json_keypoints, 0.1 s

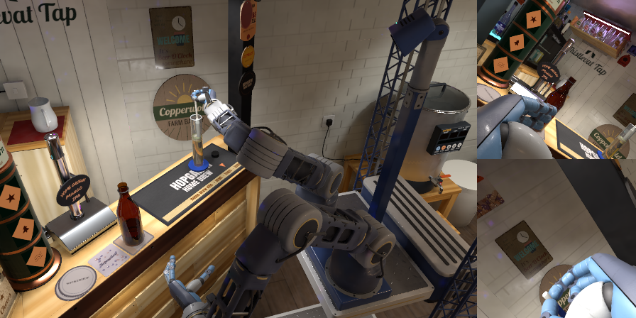R 531 -527 329, 69 -72 -8, -73 -69 -4, 0, tips 14 30 90, 16 44 92, 5 38 53, -9 32 49. L 659 93 180, -50 -87 0, -87 50 0, 81, tips 13 11 103, 18 -89 104, 3 -90 105, -11 -90 102. Camera 720 682 949, -23 -77 -60, -96 27 2
{"right": {"points": [448.8, -440.5, 338.5, 538.5, -520.2, 328.9, 524.0, -534.0, 328.1], "thumb": [14.3, 29.8, 90.1], "index": [15.8, 43.9, 91.8], "middle": [5.4, 37.7, 52.7], "ring": [-8.5, 31.9, 49.2]}, "left": {"points": [719.0, 197.1, 180.6, 615.7, 117.9, 180.6, 703.1, 68.0, 180.2], "thumb": [12.9, 10.9, 102.9], "index": [17.8, -89.2, 103.9], "middle": [3.0, -90.1, 104.8], "ring": [-11.1, -89.8, 101.8]}}

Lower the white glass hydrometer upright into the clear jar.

{"right": {"points": [446.2, -438.0, 298.7, 535.3, -518.6, 291.4, 520.7, -532.2, 290.6], "thumb": [15.4, 34.4, 88.7], "index": [16.7, 39.6, 89.1], "middle": [5.4, 37.7, 52.6], "ring": [-8.5, 31.9, 49.3]}, "left": {"points": [719.0, 197.0, 180.6, 615.7, 117.8, 180.6, 703.0, 67.8, 180.2], "thumb": [13.0, 11.0, 102.9], "index": [17.7, -89.3, 103.8], "middle": [3.1, -90.3, 104.7], "ring": [-11.0, -89.8, 101.8]}}
